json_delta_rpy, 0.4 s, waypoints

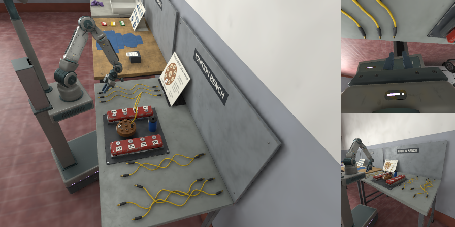R 292 -36 124, -58 7 -81, -13 -99 1, 24. Base. Camera -128 -1338 1210, 47 53 -71, 80 -59 9

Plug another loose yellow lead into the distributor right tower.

{"arm": {"position": {"x": -15.6, "y": 7.8, "z": -77.0}, "rotation": {"roll": 0.8, "pitch": 4.8, "yaw": -12.7}}}
